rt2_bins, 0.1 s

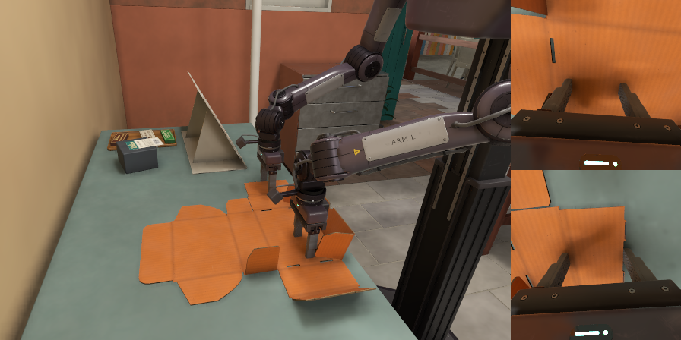R 405 -233 794, 0 4 -100, -2 -100 -4, 81. L 398 60 795, 0 0 -100, -1 -100 0, 70. Base. Camera 694 659 1314, -24 -86 -45, -97 25 4

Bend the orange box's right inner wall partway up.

0 128 129 133 128 128 128 70 128 128 128 128 128 128 92 128 128 128
